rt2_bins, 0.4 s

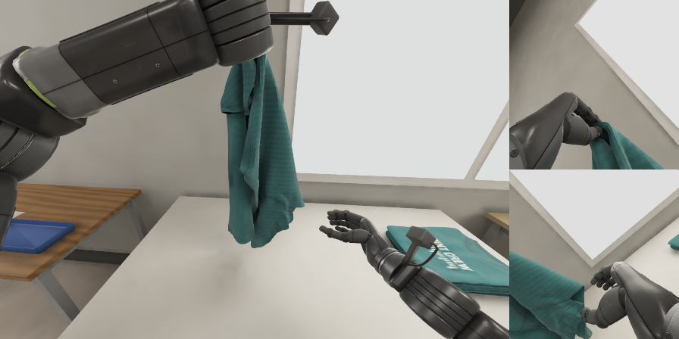R 476 -159 1130, 54 82 -20, 84 -54 3, 49, tips 16 17 124, 21 79 126, 4 82 125, -12 83 122, -28 85 109. L 540 51 1552, 93 9 -35, -35 -3 -94, 0, tips 15 -38 125, 21 -52 126, 4 -54 126, -13 -47 122, -28 -49 109. Base. Head 5 24. Camera 92 7 1458, 90 8 -42, 9 -100 0

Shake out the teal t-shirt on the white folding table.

0 126 131 129 133 124 96 110 128 128 128 128 128 128 128 128 128 128 128 128 128 128 128 136 119 125 128 127 157 255 128 128 128 128 128 128 128 128 128 128 128 128 128 128 128 128 128 128 128 128
